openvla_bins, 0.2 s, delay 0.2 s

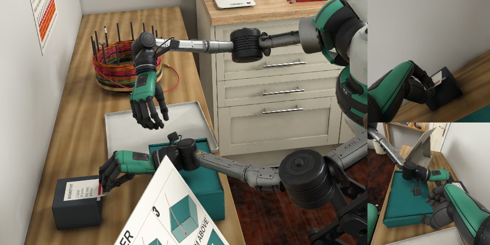R -59 -7 1387, 40 86 32, -35 46 -82, 31, tips 15 24 125, 21 70 125, 4 70 125, -13 70 122, -28 73 109. L -194 152 1290, -64 69 33, 76 53 37, 2, tips 15 -34 124, 21 -50 125, 4 -52 124, -13 -49 123, -28 -49 109. Base. Camera 856, -6 -86 -51

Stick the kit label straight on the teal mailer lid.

128 128 128 128 128 128 83 128 128 128 128 128 128 128 128 128 128 128 128 128 128 128 121 115 120 128 128 128 0 128 128 128 128 128 128 128 128 128 128 128 128 128 128 128 128 128 128
